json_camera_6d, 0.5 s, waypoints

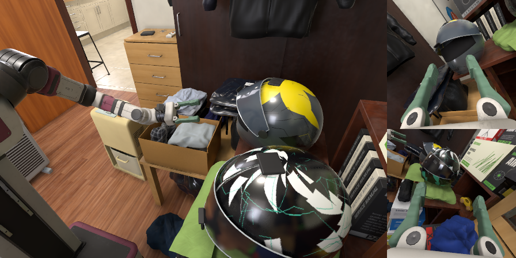R -100 348 160, 68 -47 56, 67 11 -73, 100. L 9 -72 826, 96 -10 -25, -3 87 -49, 62. Camera 577, -8 -78 -62
{"right": {"position": [-0.100, 0.348, 0.160], "rotation": [-0.282, -0.875, -0.393, 0.675, 0.110, -0.730], "gripper": 0.100}, "left": {"position": [0.009, -0.072, 0.826], "rotation": [-0.262, -0.479, -0.838, -0.035, 0.873, -0.487], "gripper": 0.062}}

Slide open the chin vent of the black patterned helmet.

{"right": {"position": [-0.100, 0.349, 0.160], "rotation": [-0.282, -0.875, -0.393, 0.675, 0.110, -0.730], "gripper": 0.100}, "left": {"position": [-0.025, 0.042, 0.689], "rotation": [0.108, -0.648, -0.754, 0.003, 0.759, -0.652], "gripper": 0.062}}
